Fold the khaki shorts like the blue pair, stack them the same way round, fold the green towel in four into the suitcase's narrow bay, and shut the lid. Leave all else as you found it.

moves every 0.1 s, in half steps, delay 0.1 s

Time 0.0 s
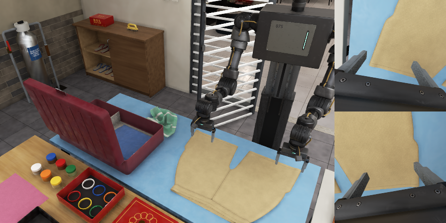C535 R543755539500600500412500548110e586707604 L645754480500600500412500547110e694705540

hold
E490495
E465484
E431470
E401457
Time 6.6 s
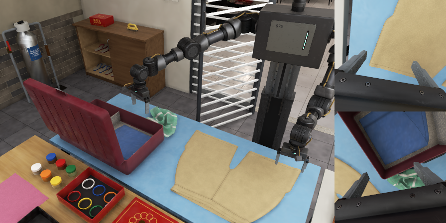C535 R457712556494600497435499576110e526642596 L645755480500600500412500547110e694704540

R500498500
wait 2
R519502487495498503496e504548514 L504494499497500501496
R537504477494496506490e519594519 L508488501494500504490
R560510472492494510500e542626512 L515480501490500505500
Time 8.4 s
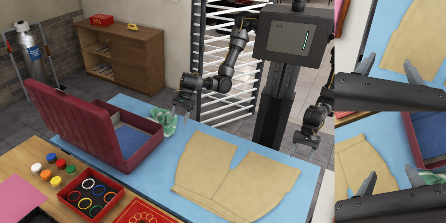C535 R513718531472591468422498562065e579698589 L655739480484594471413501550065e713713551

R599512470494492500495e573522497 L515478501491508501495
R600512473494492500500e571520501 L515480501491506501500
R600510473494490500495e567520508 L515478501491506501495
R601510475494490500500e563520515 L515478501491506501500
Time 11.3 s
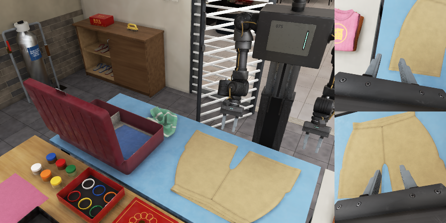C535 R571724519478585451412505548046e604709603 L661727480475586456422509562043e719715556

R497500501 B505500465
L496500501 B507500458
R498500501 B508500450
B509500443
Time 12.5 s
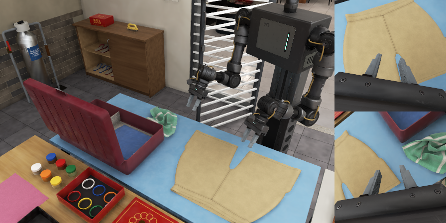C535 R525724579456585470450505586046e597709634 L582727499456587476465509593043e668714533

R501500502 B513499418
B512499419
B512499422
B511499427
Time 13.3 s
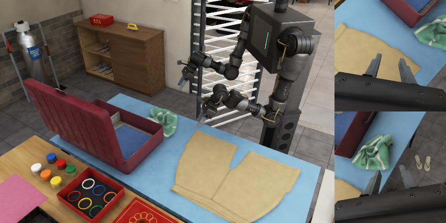C535 R515724640448585492492505600046e603710659 L532727543450587496508509599043e626714537

B506499459
B505499468
R501500499500498500500 B504499476
L501500499 B502500486
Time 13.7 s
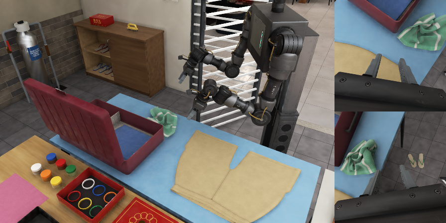C535 R516724655447585497503505600046e606709664 L523727558450587502519509598043e617714540

R500500497 L501500496 B502500494
B507500499
B519500501
B533500501
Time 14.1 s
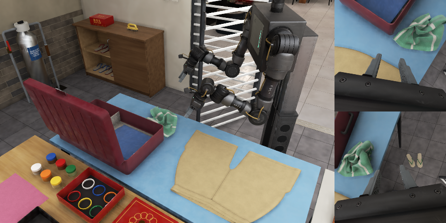C535 R516723658447585498504505600046e603709664 L520726560450586503521509597043e613715541

B545500502
B554500503
B561500503
B564500503
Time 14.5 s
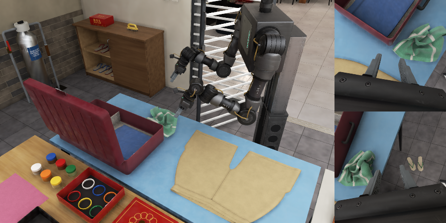C535 R491724659447585498504505600046e581709665 L496727561450587503521509597043e591715542

B565500502
B562500501
B557500501
B550500501
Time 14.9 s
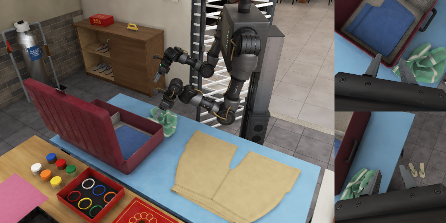C535 R468724659447585498504505600046e555709666 L473727561450587503521509597043e565715543

B540500501
B528500500
B514500500
B504500501
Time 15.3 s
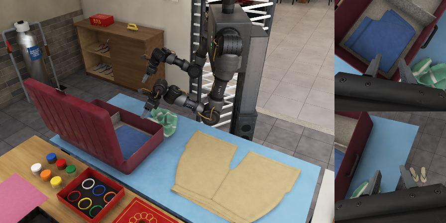C535 R451724660447585498504505600046e542709667 L457727562450587503520509598043e552715544

B500500504
B500500509
B501500516
B502500523
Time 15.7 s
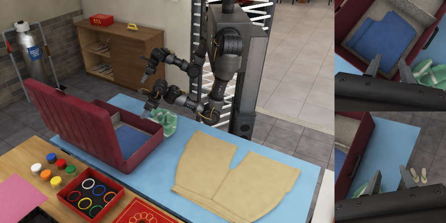C535 R452723657447585496502505600046e540709665 L459726559450586502518509598043e554715543

R497502497 B503500529
L501500499 B503500535
R502498499 L503498497 B503500541
L503498497 B503500545
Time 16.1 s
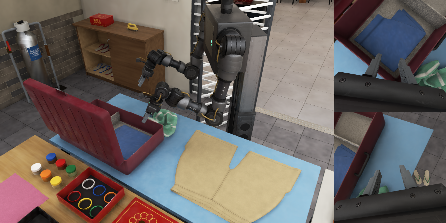C535 R447724644448585492492505600046e534709661 L463727547450587497509509599043e560715539

B504500551
R499500498 B504500555
B504500560
L502500499500498500500 B505500564
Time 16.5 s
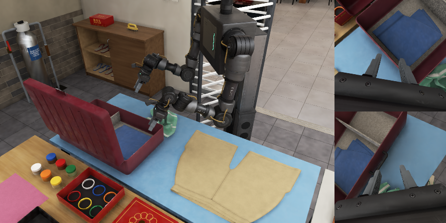C535 R442724621450585484477505597046e525709651 L473727528451587489494509599043e571715536

B505500568
B505500571
B506500576
R502500499 B506500578
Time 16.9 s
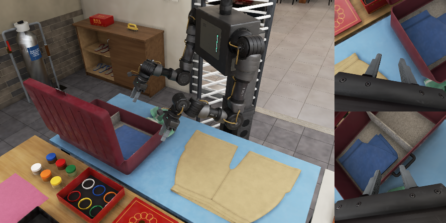C535 R441724591454585474458505591046e516709636 L491727506454587479473509596043e585715533

B506500581
B506500583
R502498500 B507500586
L502500500 B507500588
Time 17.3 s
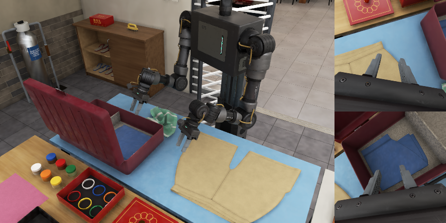C535 R448724556461585464438505578046e510709618 L516727486461587469451509587043e602715534

B507500589
B507501589
B507501589
B507501589
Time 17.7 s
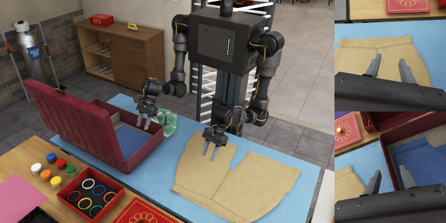C535 R465724521472585455420505560046e509709597 L549727470470587460430509571043e619715539

B506501589
R500500500 B506501587
B507501586
B507500583
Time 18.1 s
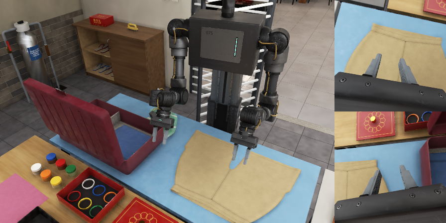C535 R490724492484585449407505537046e513709577 L584727465481587454415509551043e634715549

B506500582
B506500579
B506500577
B506500572
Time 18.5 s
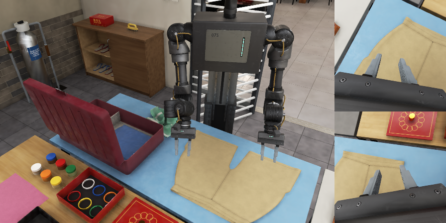C535 R522724469498585447401505511046e521709559 L620727468494587450404509527043e645715561

B505500569
B505500565
B504500562
R498498501 B504500556
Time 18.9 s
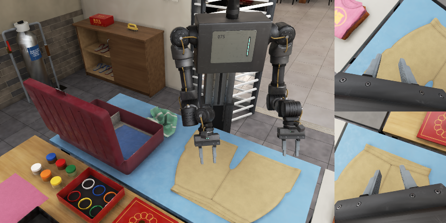C535 R546724460507585448400505494046e530709547 L643727475503587450401509510043e652715573

B504500550
R498500501 L497498500 B504500546
B503500542
L499500498 B503500536
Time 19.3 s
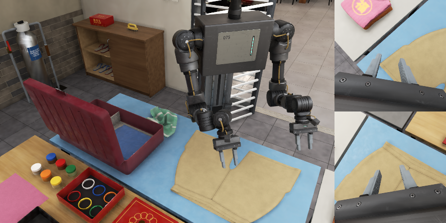C535 R570724455516585449403505478046e539709539 L662727485511587451401509494043e656715582

B503500530
R498498501 B502500524
B501500518
R496500500 L497500499500502500500 B501500512
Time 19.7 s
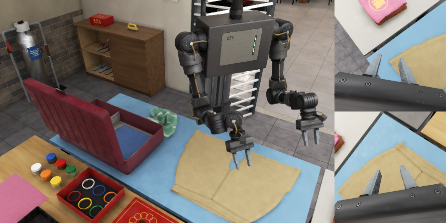C535 R580724454519585451404505471046e544709536 L671727491514587452401509487043e657715587

B501500506
hold
R500500500
hold
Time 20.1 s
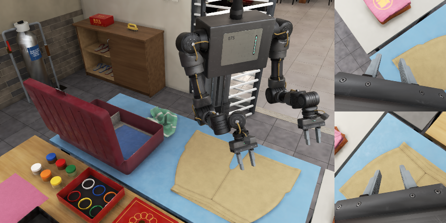C535 R582724453520585451405505470046e545709535 L672727492514587452401509486043e657715587

hold
R500504500e500504500 L500504500
R500518500e500518500 L500518500e500518500
R499534498e500534500 L500534500e500534500
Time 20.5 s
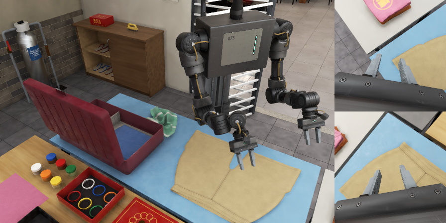C535 R582725454520585451405505470046e544711535 L672728492514586452401509486043e657716587

R500542500e503542501 L500542500e500544500
R500538500e504538500 L500536500e499540498
R500522500e504524500 L500522500e499524498
R500506500e500508500
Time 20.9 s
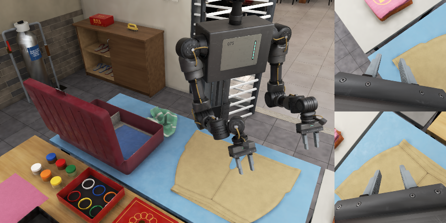C535 R582732453520585451405505470046e545718535 L672735492514587452401509486043e657723587

Re498500501
R501500502
L501500502
hold
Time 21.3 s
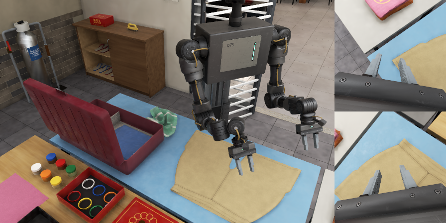C535 R582732454520585451405505470046e544718535 L672736492514587452401509486043e657723587

E502502
E521514
E551534
E584556
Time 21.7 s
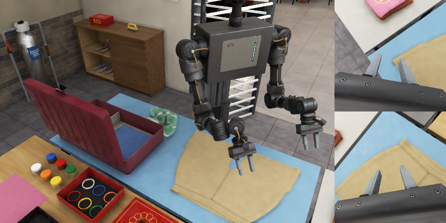C535 R582732454520585451405505470046e544718535 L672735492514587452401509486043e657723587

E606570
E608572
E589559
E556538
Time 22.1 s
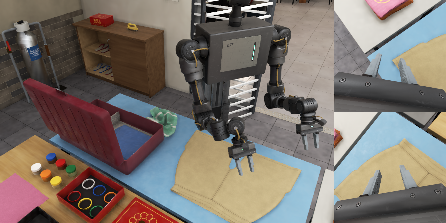C535 R582733453520585451405505470046e544718535 L672736492514587452401509486043e657723587

hold
hold
hold
hold
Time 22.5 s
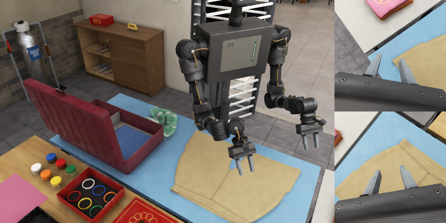C535 R582733453520585451405505470046e544718535 L672735492514587452401509486043e657723587

hold
hold
R494508485504506501500 L488506496504506501500
R491518466508512501500 L477514490510514502500
R486534447512518502500 L466526485516520500500
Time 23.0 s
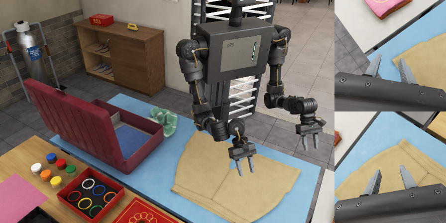C535 R581734451518586452404505474046e542717531 L670737491512588454401508491043e654723585

R484546437516522502500 L460538482520526501500
R482554436518524503500 L460546482522528501500
R487558441518526503500 L462552486522530501500
R488562446516526502500 L465556491520530501500
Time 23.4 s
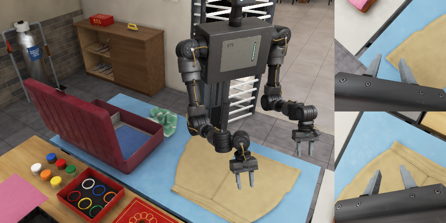C535 R578745438509592461401505491046e532712516 L662746488504594466401508511043e648722578

R490566448516526502500 L469562493522530501500
R492572450518526501500 L470566495522528501500
R493574452518526501500 L474568496522528501500
R498572459516520502500 L478568499520524501500
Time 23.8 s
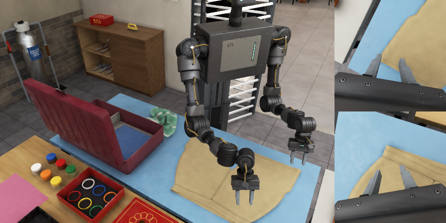C535 R576759427501596472401504510046e531703503 L656759487497598481405504532043e645720572

R501564468514514504500 L484562500518520499500
R503552478510508504500 L490552502516514499500
R504538486506504501500 L495538503512510498500
R505522495504502501500 L497520504
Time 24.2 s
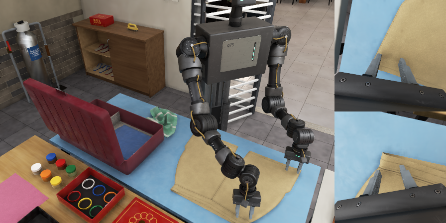C535 R576770422496598479402500518046e538694494 L654770487497600493410500543043e647719567

hold
hold
hold
L500500500
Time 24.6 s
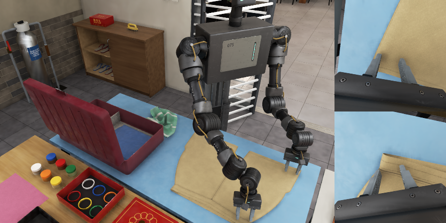C535 R576771422496598480402500518046e540693494 L654771487497600494410500543043e647719567

L500502500
R500504500 L500504500
R500506500 L500506500
R500506498 L500506500
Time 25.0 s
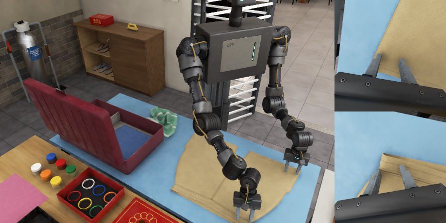C535 R576772422496598480402500518046e540692493 L654772487497600494410500543043e647719567

R500504498 L500506500
R500506500 L500506500
R500506500 L500506500
R500506500 L500504500
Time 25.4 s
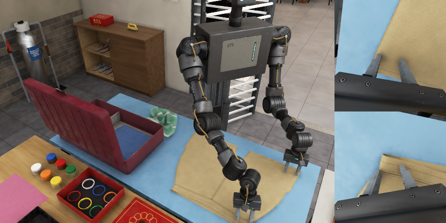C535 R576773421496598480402500518046e541692493 L654773487497600494410500543043e647719567

R500506500500500500497 L500504500
R500506500500500500496 L500506500
R500506498500500500508 L500506500
L498506500
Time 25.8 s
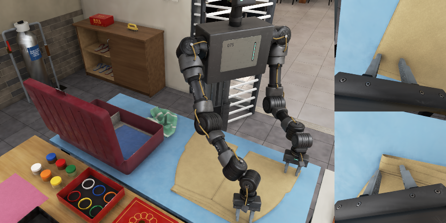C535 R576774421496598480402500518044e542691493 L654774487497600494410500543043e648719567

L498506498
L500508498
hold
hold
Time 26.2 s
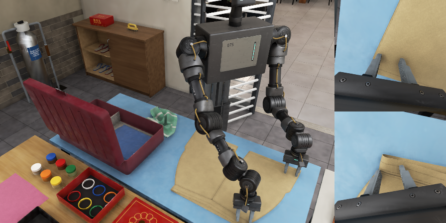C535 R576774421496598480402500518043e542690492 L654774487497600494410500543043e648718567

R498506500 L498508500
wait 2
L500506500
R498508498
R498508498500500500495 L498506500500500500496
R496506499
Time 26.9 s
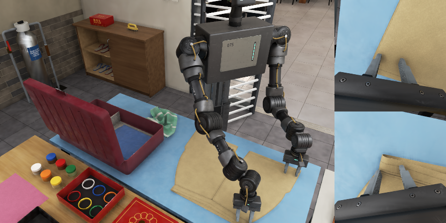C535 R576774421496598480402500518044e542690492 L654774487497600494410500543039e648718567

R496506499500500500490 L498506500500500502492
R496506499 L498506502
R496506499500500498495 L495506503500500500496
R494506501 L495506503
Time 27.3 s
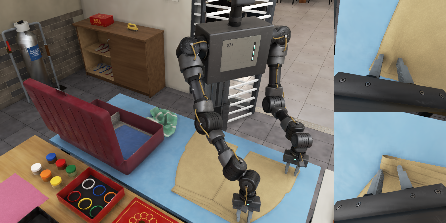C535 R575774421497598480402500518029e541691493 L653774487497600493410500543029e647719567

R494506501500500500495 L495506503502500500495
R492508501 L493508503
R492508501500500500495 L493506503500500500495
R490508500 L493506505
